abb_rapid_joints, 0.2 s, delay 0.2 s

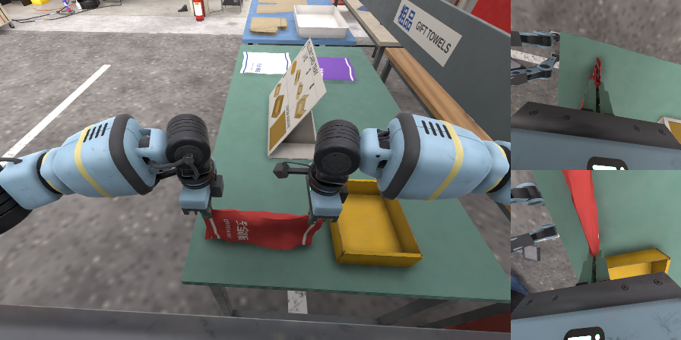R joints 97 33 -91 110 81 -87 -13, 417 -113 934, -2 0 -100, 100 1 -2, 3. L joints 86 34 -78 111 -105 97 -16, 419 128 935, -3 0 -100, 100 1 -3, 3. Torso joints 476. Base. Camera 144 4 1395, 66 3 -75, 5 -100 0
T_ROB_R: MoveAbsJ [96.8,32.8,-90.9,110.2,81.1,-87.2,-12.6], vmax, fine, tool0;
T_ROB_R: g_MoveTo 3.0;
T_ROB_L: MoveAbsJ [86.1,34.1,-77.7,110.7,-104.6,96.6,-15.5], vmax, fine, tool0;
T_ROB_L: g_MoveTo 2.8;
Set_torso [476.1];
Set_base [0.0,0.0,0.0];

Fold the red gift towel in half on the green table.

T_ROB_R: MoveAbsJ [95.2,29.8,-91.0,99.9,82.7,-86.7,-20.0], vmax, fine, tool0;
T_ROB_R: g_MoveTo 5.9;
T_ROB_L: MoveAbsJ [85.5,31.2,-78.2,100.3,-103.8,95.0,-22.7], vmax, fine, tool0;
T_ROB_L: g_MoveTo 4.9;
Set_base [-0.1,-0.2,0.0];
